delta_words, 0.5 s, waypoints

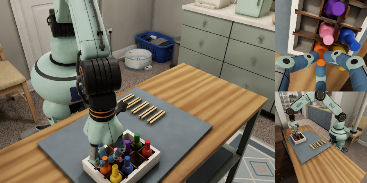R -80 488 413, -2 100 -1, 53 0 -85, 10, tips 0 -13 146, 11 6 146, -13 7 146. Base. Camera 586, 1 55 83, 100 -1 0

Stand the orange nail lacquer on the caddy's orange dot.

R down 1 tipaway 0 open 8t500497500i504502500m497502500 B500500500
